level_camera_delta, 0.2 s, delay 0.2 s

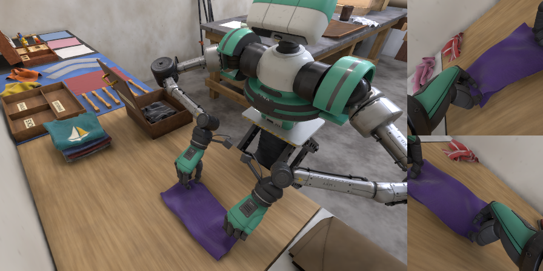R -38 625 508, 5 100 -6, -71 -1 -71, 11, tips 15 28 124, 16 63 125, 7 44 74, -9 40 66, -21 39 59. L 90 625 348, -5 100 8, 81 -1 59, 7, tips 16 -31 124, 16 -63 125, 6 -44 73, -10 -40 65, -22 -39 59. Base. Camera 641, 0 63 78, 100 0 0

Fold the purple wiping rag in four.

R499504500501500500489t503530489i504473489m500500495r500500495l500500497 L500504499500500499493t503471489i504528489m500500495r500500495l501500496 B500500500
